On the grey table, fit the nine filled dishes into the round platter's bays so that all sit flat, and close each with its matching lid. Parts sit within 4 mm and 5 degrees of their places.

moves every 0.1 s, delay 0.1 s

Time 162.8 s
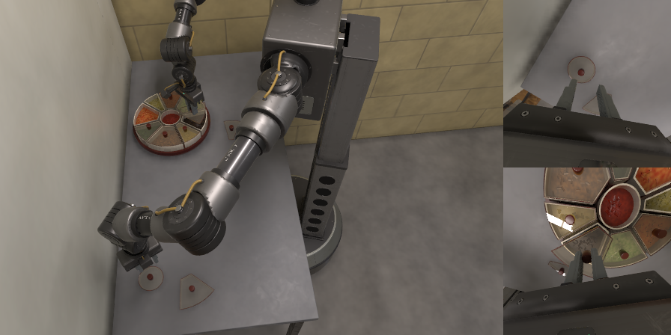C557 R444787498500600500428500570016e451693553 L423788349499600501582500557038e472684335

hold
hold
R500500499
L499501499
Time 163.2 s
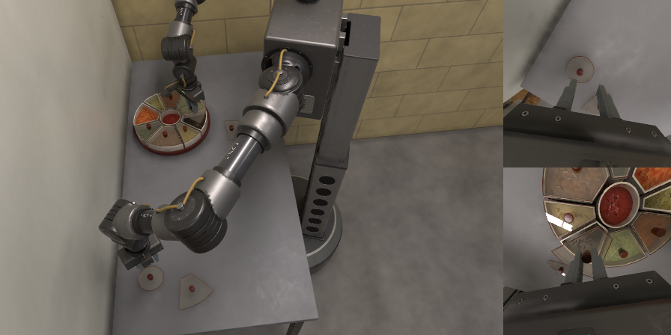C557 R444787499500600500428500570016e451693553 L423788350499600500583501557038e472684335

hold
hold
hold
R500503502
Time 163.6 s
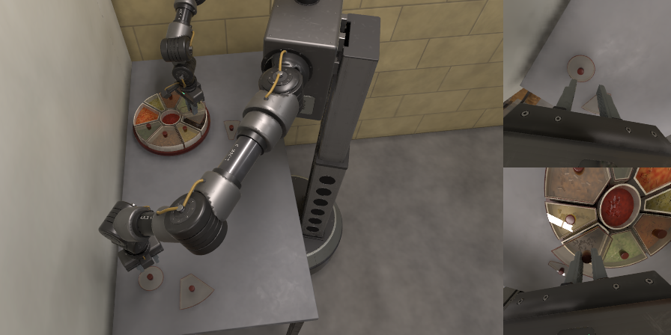C557 R444787498500600500428500570016e451693553 L423788349499600500582501557038e472684334

R500507502
R500513502
R500517503
R499515503
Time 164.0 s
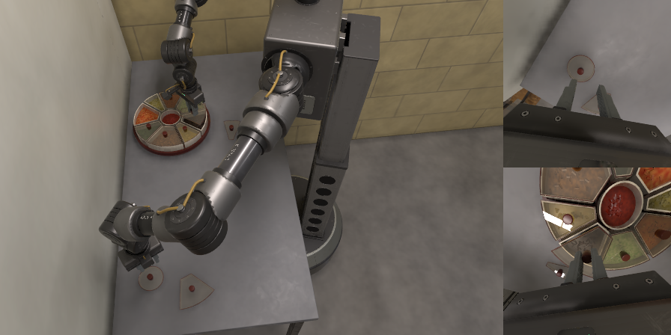C557 R444790499500600500428500570016e451695553 L423788349499600500582501557038e472684334

R499511502
hold
R501502500
hold
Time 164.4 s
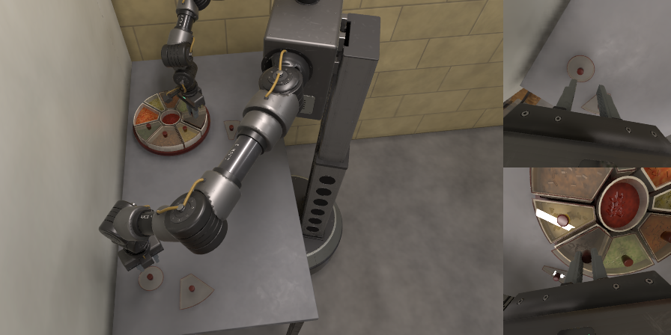C557 R444794500500600500428500570016e452698553 L423788349499600500582501557038e472684334

hold
hold
R500503501 L499504500
R501506500 L498510498
R501508500 L496519496
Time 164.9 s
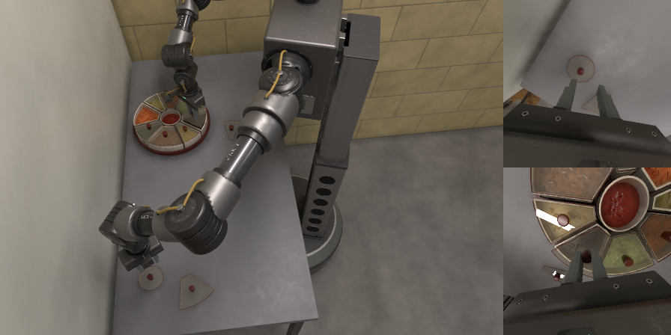C557 R444795500500600500428500570016e452698553 L423788349499600500582501557038e472684335

R500508500 L494526495
R500508500 L493530495
R500508500 L494532496
R500505500 L496531497
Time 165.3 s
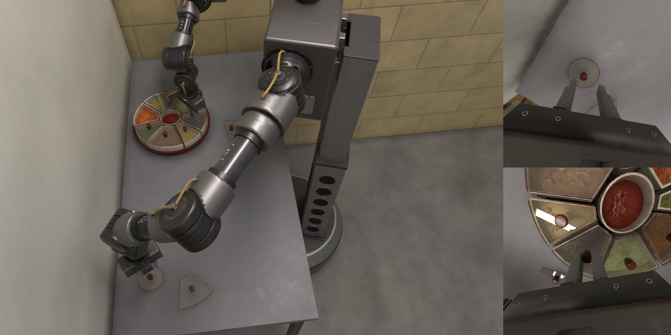C557 R444798500500600500428500570016e453701553 L421798348499600500582500557038e467688338

L498529499
L499522500
L499515500
L500507500
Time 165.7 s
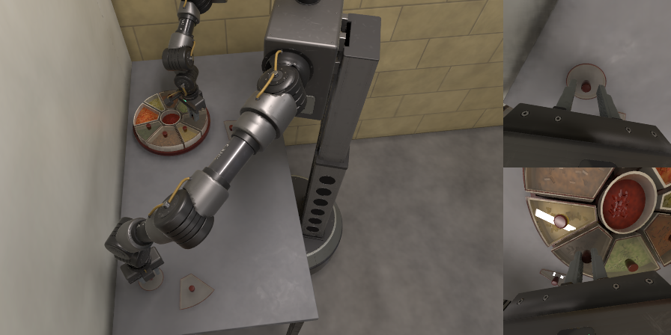C557 R444798500500600500428500570016e453701552 L420809347499600500582500557038e463695342

hold
hold
L499500501500500500462
hold
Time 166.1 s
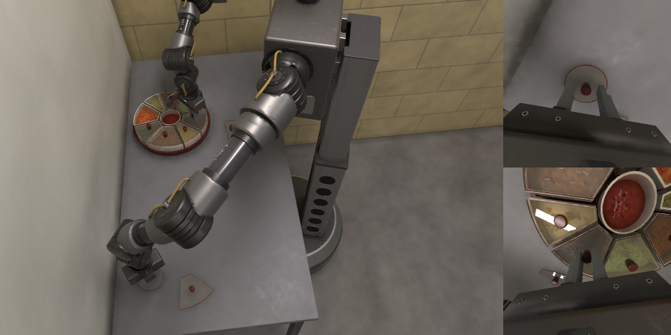C557 R444798500500600500428500570016e453701552 L420811347499600500582501557038e463696342

hold
hold
hold
hold
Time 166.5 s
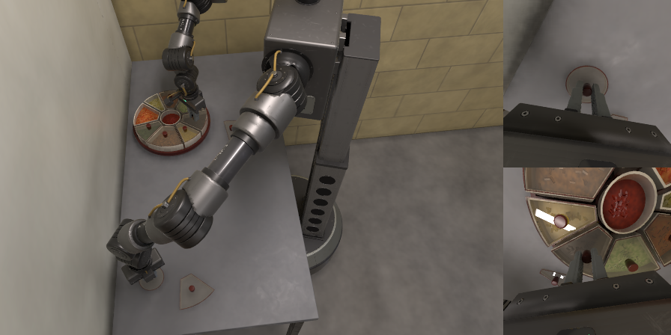C557 R444798500500600500428500570016e453701552 L420811347499600500582501557016e463696343

hold
hold
R500503501500500500512
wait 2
R501502500
R501499500500500500516 L500496500
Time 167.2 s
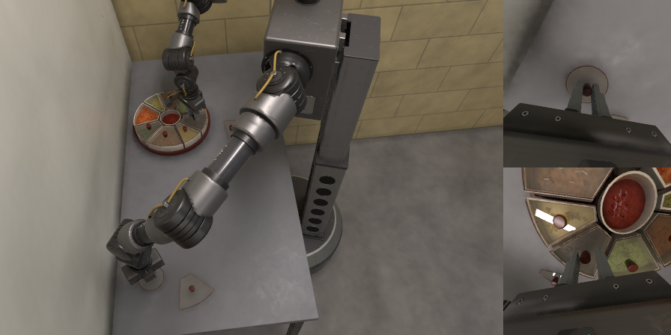C557 R444799500500600500428500570028e453701553 L420811347499600500582501557016e463696343

R501493500 L500489500
R500481502 L500477500
R497467505 L501464500
R491465516e496471516 L501454504
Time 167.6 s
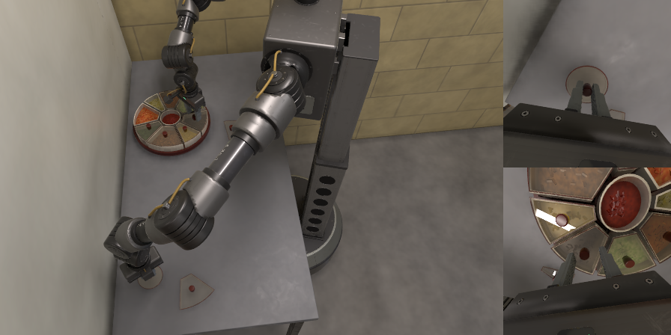C557 R444794500500600500428500570044e452699553 L419805347499600500582501557016e464694341

R482476534 L502451514
R474489549 L501460530
R469497556 L500476549e491490505
R468499558 L500490563
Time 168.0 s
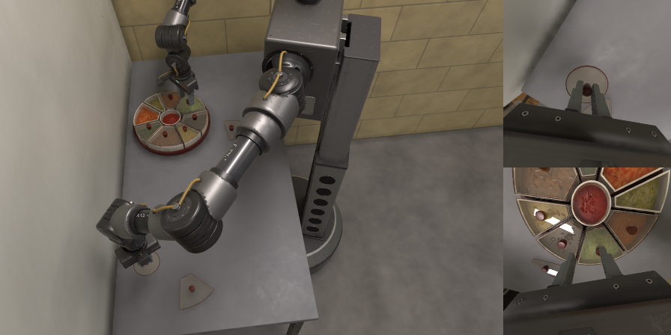C557 R436785514500600500428500570044e452690564 L420788354499600500582501557016e469685336

R468500557 L500498568
R468500557 L501500568
R469500556 L501500566
R469499556 L501500567e465506533
